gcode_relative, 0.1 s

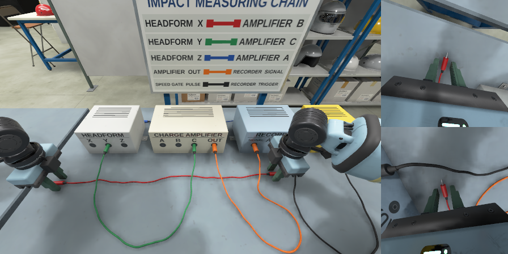R 474 -272 12, 1 1 -100, -100 -4 -1, 28. L 443 412 12, 0 0 -100, 100 5 0, 29. Base. Head 0 44. Camera 211 0 468, 73 0 -69, 0 -100 0

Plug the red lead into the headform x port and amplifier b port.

T1 G91 G1 X0.1 Y0.0 Z0.0 A0.0 B0.4 C0.0 S0.0
T2 G91 G1 X0.0 Y0.0 Z0.0 A0.0 B0.0 C0.0 S0.5
